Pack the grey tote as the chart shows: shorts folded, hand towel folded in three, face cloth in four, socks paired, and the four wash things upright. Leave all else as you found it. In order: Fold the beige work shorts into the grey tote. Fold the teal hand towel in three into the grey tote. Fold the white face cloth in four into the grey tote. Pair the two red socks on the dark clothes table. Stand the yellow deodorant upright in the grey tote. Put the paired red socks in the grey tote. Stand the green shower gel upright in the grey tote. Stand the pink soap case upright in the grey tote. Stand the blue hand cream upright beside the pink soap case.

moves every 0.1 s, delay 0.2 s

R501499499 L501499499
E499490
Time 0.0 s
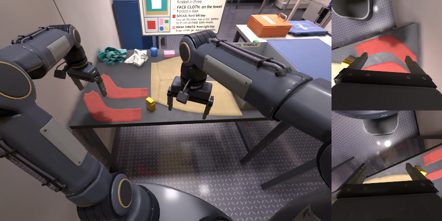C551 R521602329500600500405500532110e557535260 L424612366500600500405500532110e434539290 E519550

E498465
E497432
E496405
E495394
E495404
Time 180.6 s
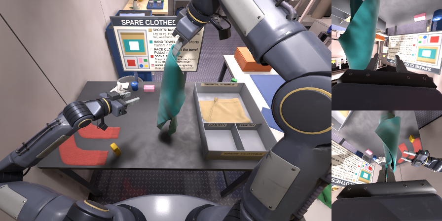C549 R510563369462588527449504414003e557538283 L468612367561534571424500565046e374621282 E500549

R501501490500490501500 L502501507501511498500
R502502491500490500500 L502501507501511498500
R501502491500490500500 L503501508502511498500
R501502491500490500500 L503501508502511498500
R502502491500490500500 L503500506502510498500
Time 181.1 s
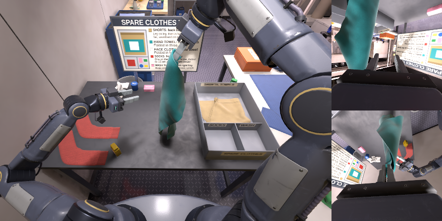C549 R510565365457588520466504406003e560538282 L468613371576529558439501579046e376630285 E500549

R502502491500490500500 L503501506502510498500e513518515
R501502490500490500500 L503501505502510498500e514518515
R501502491500490500500 L503501505501511498500
R501501492500490500500 L503500503501511498500
R501501492500489500500 L504501502502510498500
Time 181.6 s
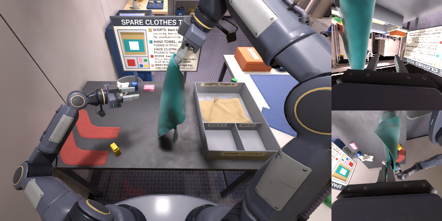C550 R510566360454588511484504401003e561538282 L469614375587524543455501589046e383640293 E500549

R501501492500490500500 L504501501502510498500
R501501493500491500500 L504501500501511498500
R501500493500490500500 L504501499500511498500
R501500493500490500500 L505502499500510498500
R501500493500491500500 L506501499500510498500
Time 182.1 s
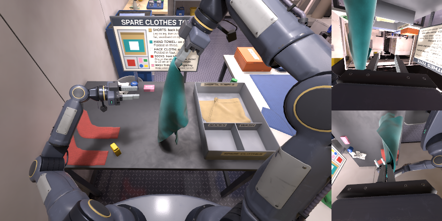C549 R510567357453588503502504400003e562539284 L471615377595520525475500597046e389644300 E500549

R501500493500491500500 L507501498500511498500
R501500493500490500500e496502504 L508501498500511497500e516503516
R501501493499491500500 L508502498500511497500
R501501493500491501500 L508502498500511498500
R501500494500490501500 L509501497500511498500
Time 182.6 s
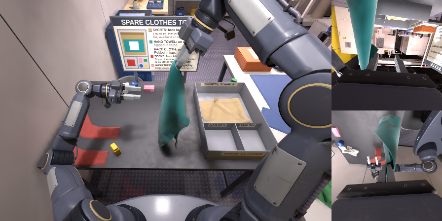C550 R510568354454588494520504402003e562539286 L474616376599515505494501600046e395645307 E500549

R501500494500490500500 L510502496500511498500
R501500494500491500500 L510502496500511498500
R501500494500491500500 L510502496500511498500
R501499494500491500500 L511502495500511498500
R501499495500491500500 L510502495500510498500
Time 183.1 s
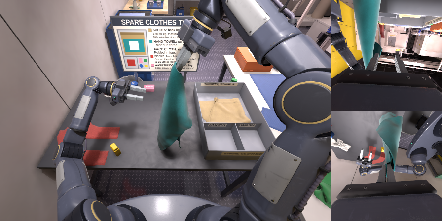C550 R511568351455588486536504407003e561540288 L479617375598511485515501599046e403644314 E500549

R501500496500494500500 L507501496500506499500
L503500498
R500499498
hold
hold
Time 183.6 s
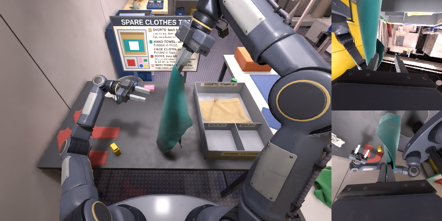C550 R511568350457588482546504411003e560541290 L482618374596509473527500596046e408642319 E500549

hold
hold
hold
hold
hold
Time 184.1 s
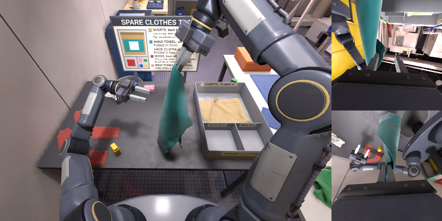C550 R510568350457588482546504411003e560541290 L482618374596509474526500596046e408642319 E500549

hold
hold
hold
hold
hold
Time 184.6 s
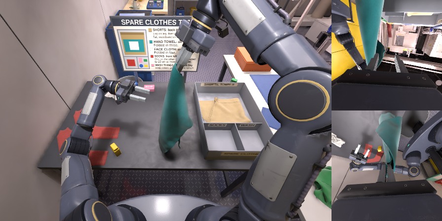C550 R510568350457588482546504411003e560541290 L482618374596509474526500596046e408642319 E500549

hold
hold
hold
hold
hold
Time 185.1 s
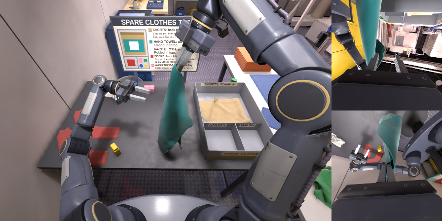C550 R510568350457588482546504411003e560541290 L482618374596509474526500596046e408642319 E500549

hold
hold
hold
hold
hold
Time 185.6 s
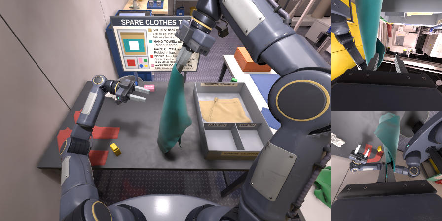C550 R510568350457588482546504411003e560541290 L482618374596509474526500596046e408642319 E500549

hold
hold
hold
hold
hold
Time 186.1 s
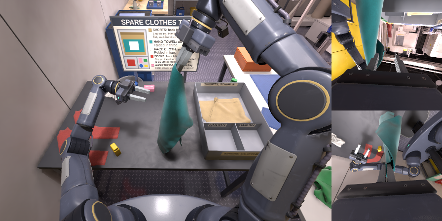C550 R510568350457588482546504411003e560541290 L482618374596509474526500596046e408642319 E500549

hold
hold
hold
hold
hold
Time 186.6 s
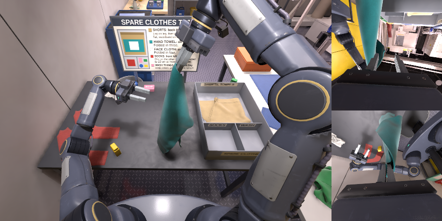C550 R510568350457588482546504411003e560541290 L482618374596509474526500596046e408642319 E500549

hold
hold
hold
hold
hold
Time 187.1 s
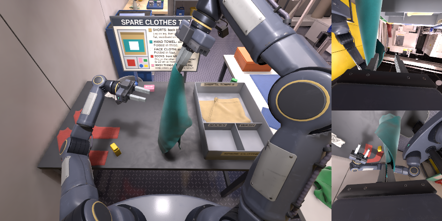C550 R510568350457588482546504411003e560541290 L482618374596509474526500596046e408642319 E500549

hold
hold
hold
hold
hold
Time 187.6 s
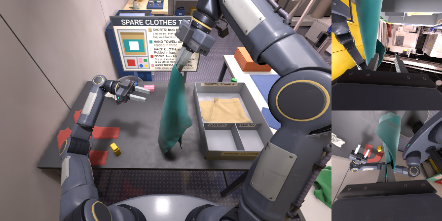C550 R510568350457588482546504411003e560541290 L482618374596509474526500596046e408642319 E500549

hold
hold
hold
hold
hold
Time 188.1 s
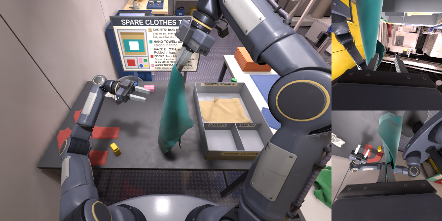C550 R510568350457588482546504411003e560541290 L482618374596509474526500596046e408642319 E500549

hold
hold
hold
R501499499497506499500 L500500499
R501499499495512498500 L499500500501500501500
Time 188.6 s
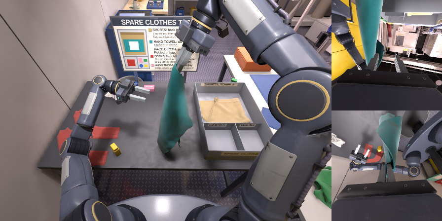C550 R510568350457588482546504411003e560541290 L482618374596509474526500596046e408642319 E500549

R500498498494514497500 L498500500501500502500
R500498498493513497500 L499500500
R501499498493514497500 L499500500500500502500
R501499499493515498500 L499500500
R501498498493514498500 L499500500501500502500
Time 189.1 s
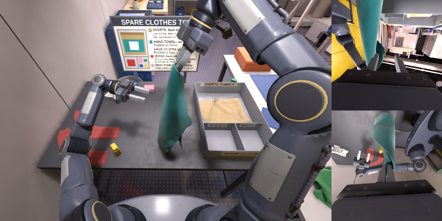C550 R510568350457588482526493404003e559541290 L481619375596511474526500596046e408641319 E500549

R501498499493514497500 L499500500
R501499499494514497500 L499500499501500501500
R500499498494514498500 L499500499501500502500
R500498498493514498500 L499500499
R501498499493514497500 L499499500500500502500
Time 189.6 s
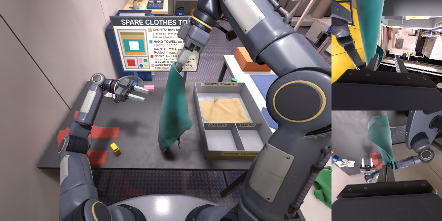C550 R511568350456588483499480402003e559541289 L480619375595514474526500596046e408640319 E500549

R501499499494514497500 L499500500e503500502
R501499498494514498500 L500499499501500502500
R501498498493515498500 L500499498
R501498499492515498500 L500499498
R500499499492514498500 L499500499500499501500
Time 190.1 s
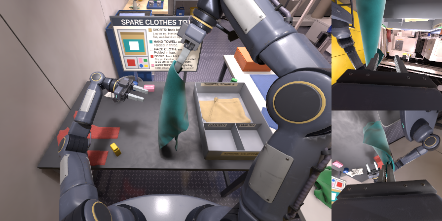C550 R511567350456588484472469409003e558540288 L479619375595518474526500596046e408639320 E500549

R500499499493514498500 L499500499500499502500
R501498498493515498500 L499499499
R501498498493515498500 L500499499501499501500
R501498499492515498500 L500499499501499501500
R501499499492514498500 L499499499500499502500
